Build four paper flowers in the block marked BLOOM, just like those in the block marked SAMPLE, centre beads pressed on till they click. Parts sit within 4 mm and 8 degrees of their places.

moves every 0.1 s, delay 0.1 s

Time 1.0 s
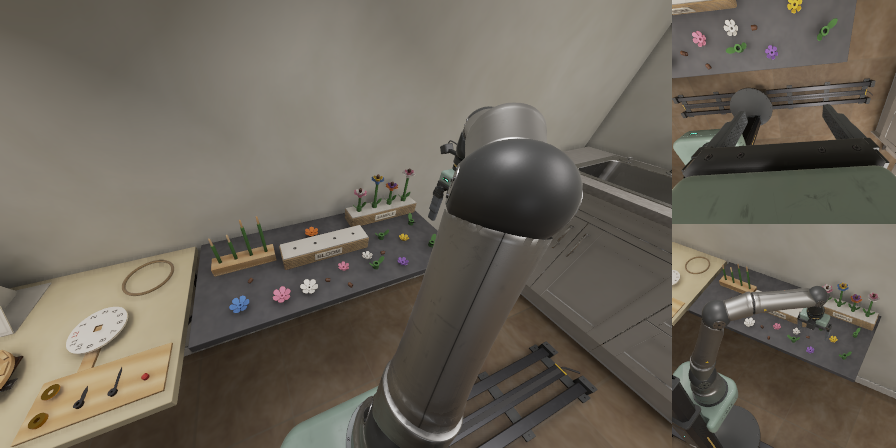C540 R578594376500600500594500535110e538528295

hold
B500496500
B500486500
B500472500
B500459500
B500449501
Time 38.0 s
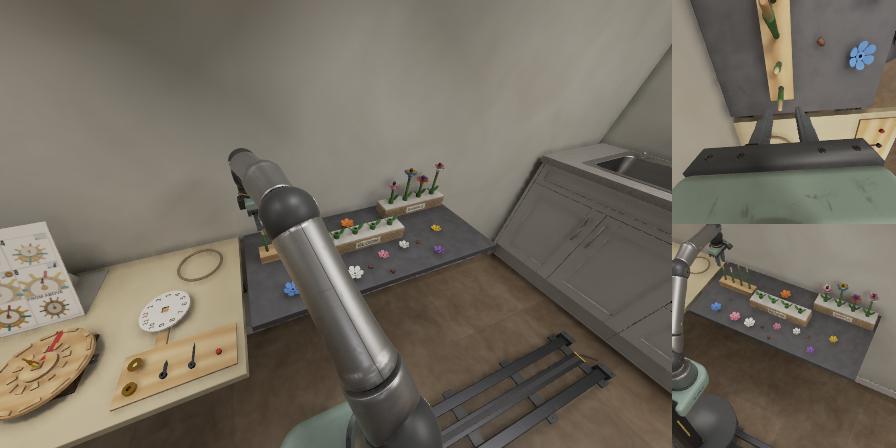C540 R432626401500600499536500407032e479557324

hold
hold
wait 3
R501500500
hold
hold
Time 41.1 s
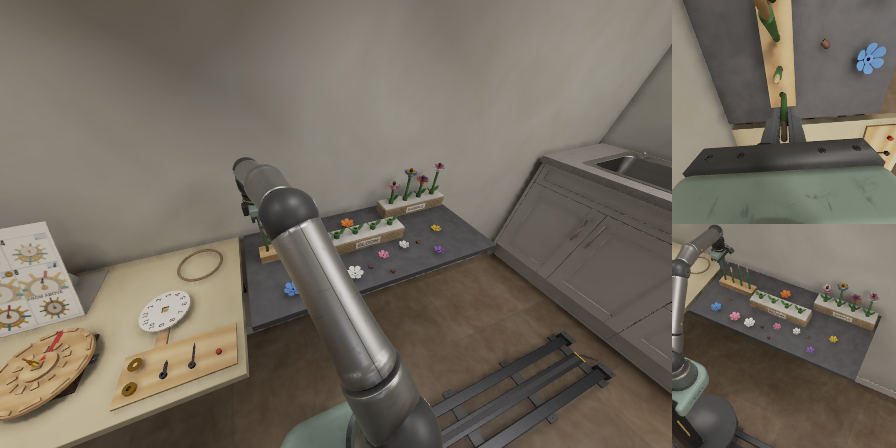C540 R434631401500600500535500406010e479556324

R548479480
R553481482
R556484489
R558486496
R558488505
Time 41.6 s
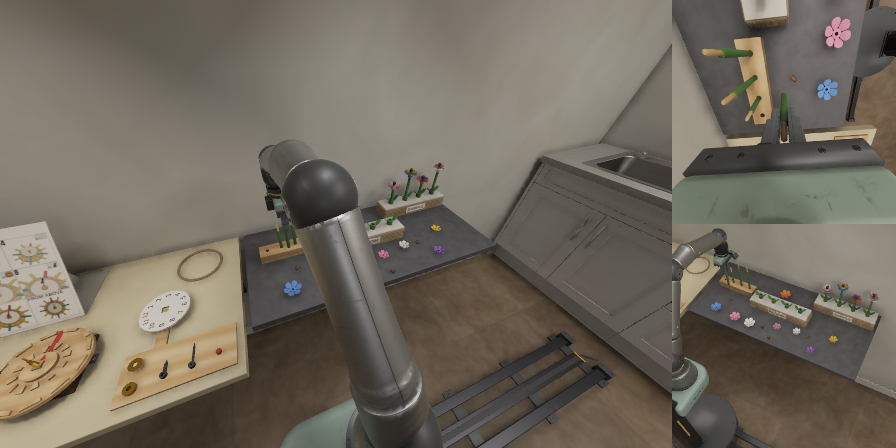C540 R460619392500600500535500406010e494539311

R557489513
R553492524
R548494532
R540498537
R531501537
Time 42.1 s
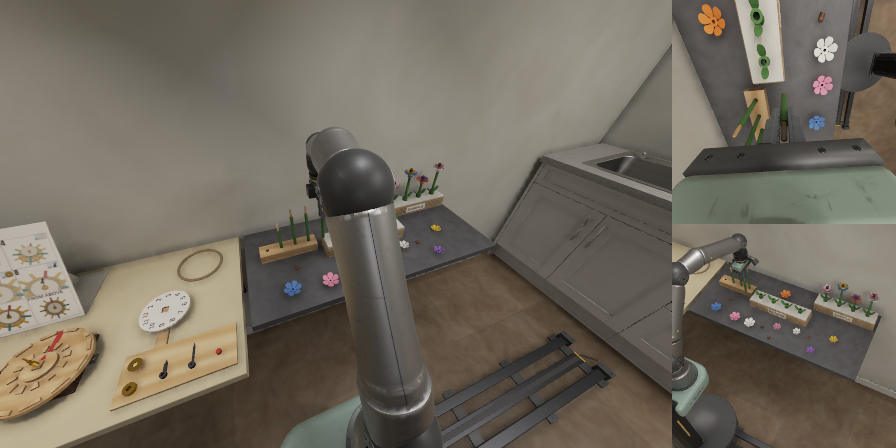C540 R490614401500600500535500406010e505538314

R519506529
R509510518
R503514508
R501516502
R500511500
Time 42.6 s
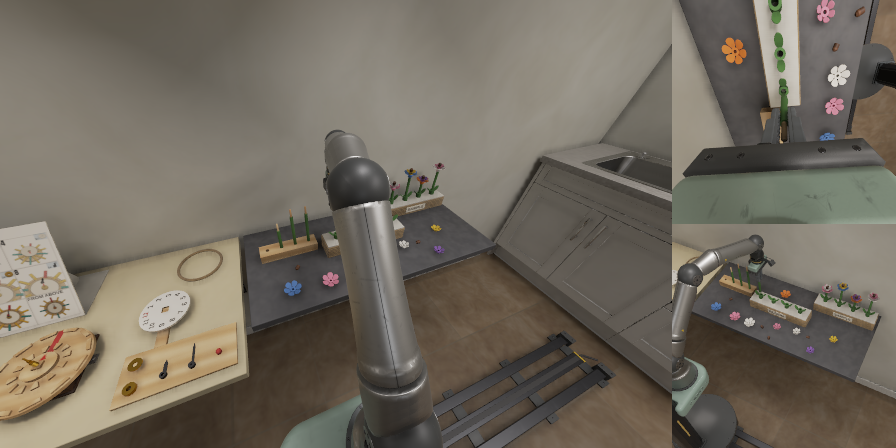C540 R500618414500600499535499406010e506545325

R499504500
hold
hold
hold
R500501500
R499504500
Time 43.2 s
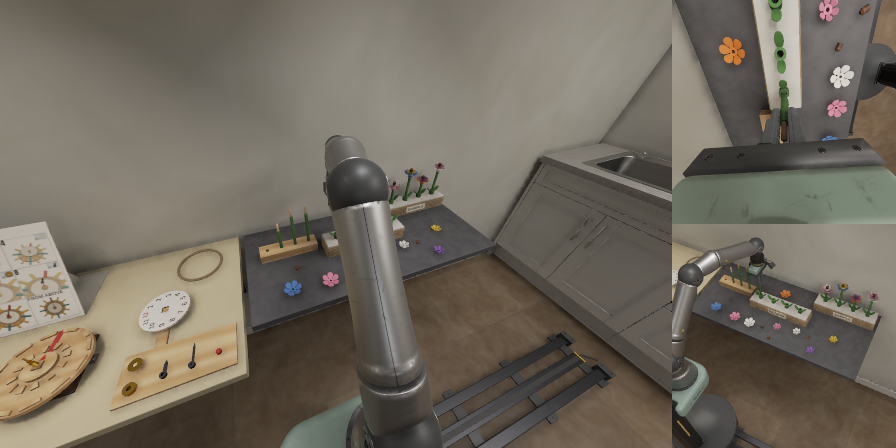C540 R500621414500600500535500406010e506545326

R499506499
R499505499
R500505500
R500506501
R500506500
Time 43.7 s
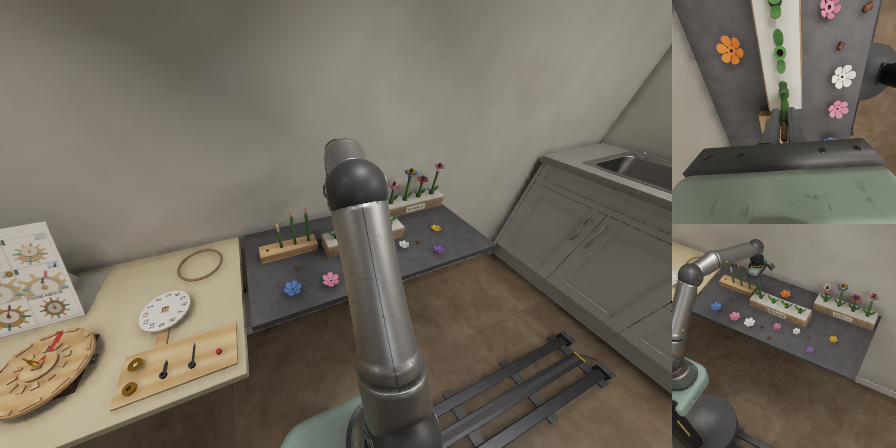C540 R499624414500600500535500406010e506546326

R500505500
R500505500
R501506500
R501506500
R500505500
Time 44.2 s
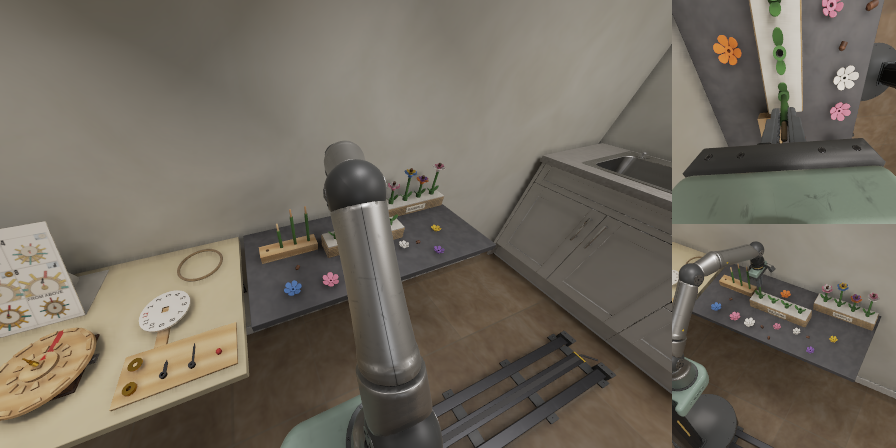C540 R500627414500600500535500406010e506546327

R500505500
R500505500
R500504500
hold
hold
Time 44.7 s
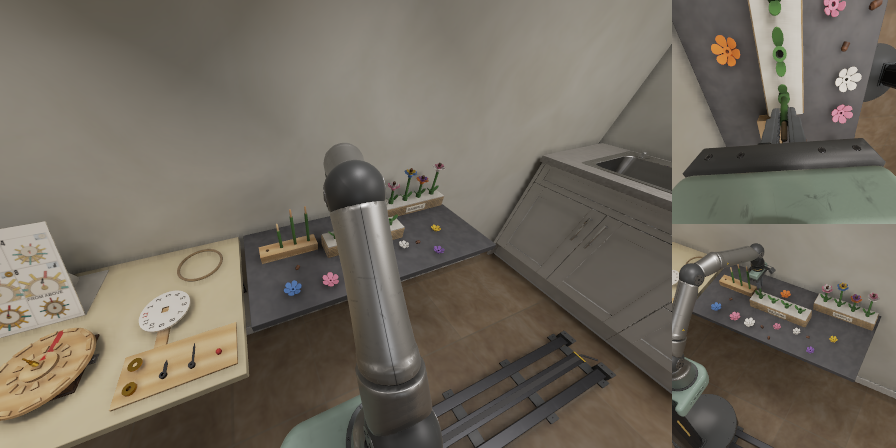C540 R500629414501600500535500406010e505547327

R500512500
R500523500
R500522500
R500515500
R500508500
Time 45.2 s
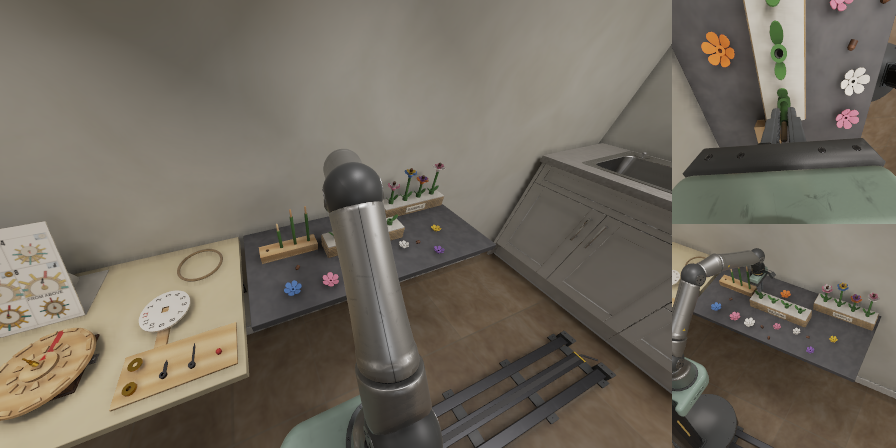C540 R500637414500600500535500406010e505549329

R500503500500500500517
hold
hold
hold
hold
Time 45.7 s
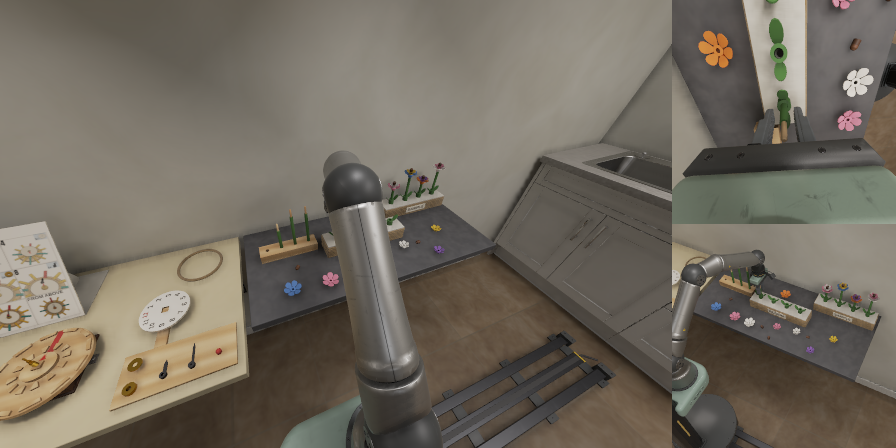C540 R500639414500600500535500406027e505549330

hold
R500486500
R500471500
R498460500
R494458500
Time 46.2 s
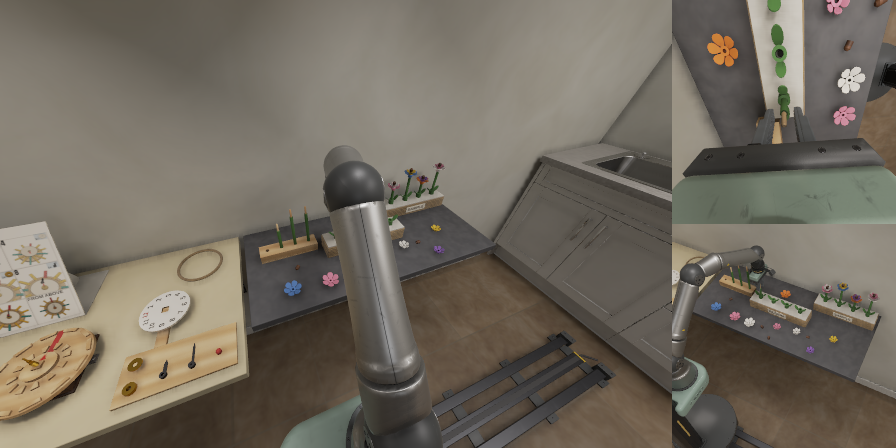C540 R500630414500600500535500406027e505547328

R479461499
R462468497500500500504
R447478496
R440486496
R440495496
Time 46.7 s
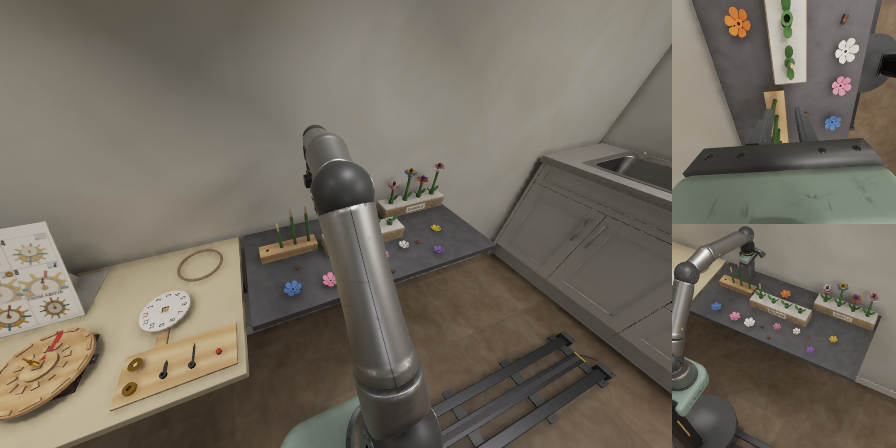C540 R481613413500600500535500406031e501546325

R445501496
R460506498
R475509499
R489506499
R496502499
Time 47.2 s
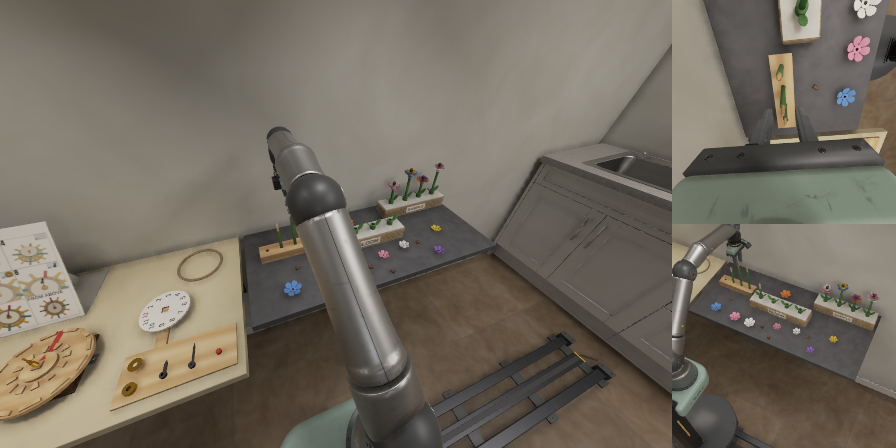C540 R458614412501600500535500406031e490552327

hold
hold
hold
R500510500
R499521501
R498528501
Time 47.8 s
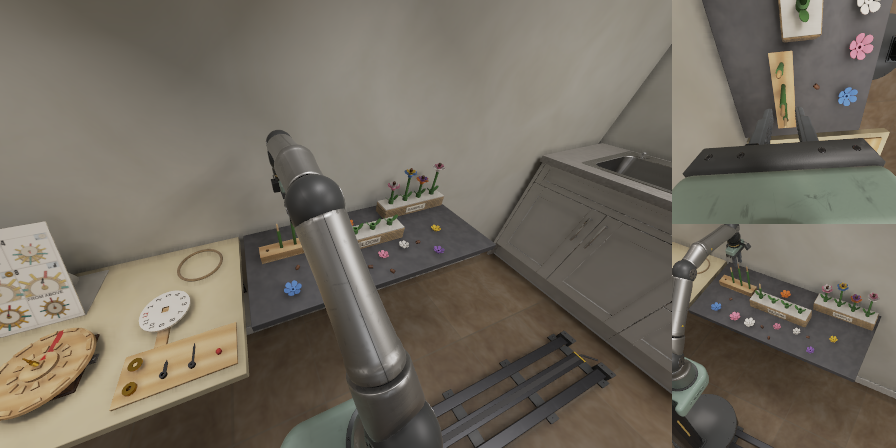C540 R458618412500600500535500406031e489553327

R499528501
R500522500
R500515500
R500507500
hold
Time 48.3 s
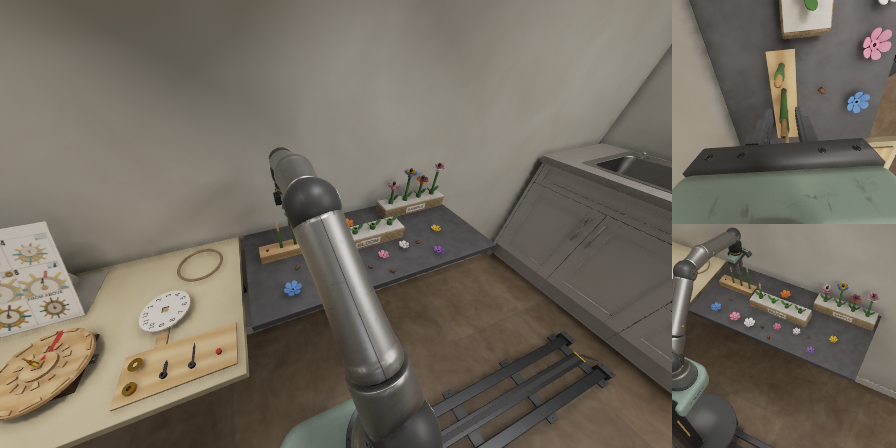C540 R458629412500600500535500406031e488555328

R500500500
R500500500500500500468
hold
hold
hold
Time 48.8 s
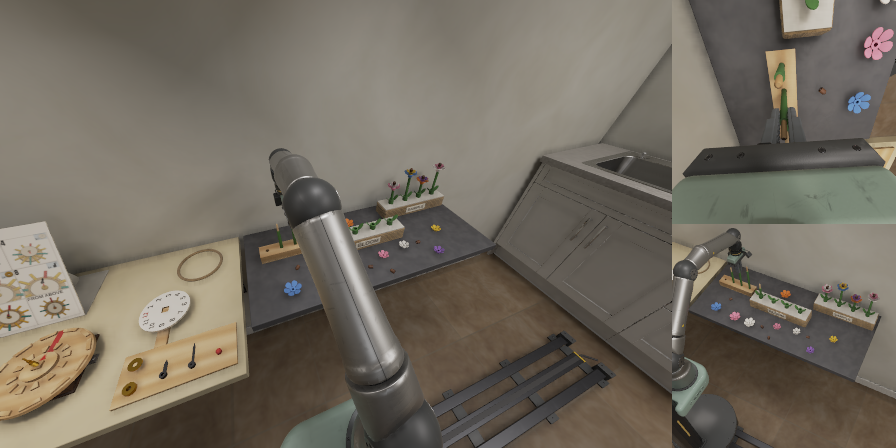C540 R458629412500600500535500406010e488555328

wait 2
R500487500
R501474499
R505469496
R512471492
R526473484
